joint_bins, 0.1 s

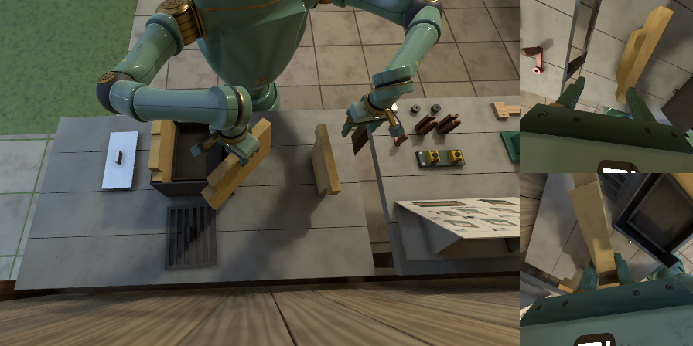R joints 117 42 -82 95 -129 131 68, 542 -224 1031, 5 -1 -100, -88 -47 -4, 30. L joints 114 29 -90 86 139 -118 86, 567 145 973, 0 1 -100, -19 -98 0, 75. Torso joints 219. Base. Camera 813 -272 1645, -32 13 -94, 37 93 0

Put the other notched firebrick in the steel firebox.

132 138 129 148 134 128 114 46 123 117 128 120 121 132 125 174 128 128 128 128
